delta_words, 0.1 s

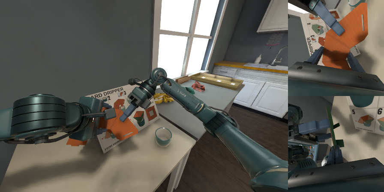R -78 244 285, -64 64 -43, 15 65 74, 1. L -146 243 284, 14 66 74, -14 76 -64, 77. Base. Camera 1284, 0 46 89, 100 0 0

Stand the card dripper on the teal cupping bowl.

R right 3 away 1 tipaway 1 close 1 L left 3 up 10 near 10 tipnear 1 open 13
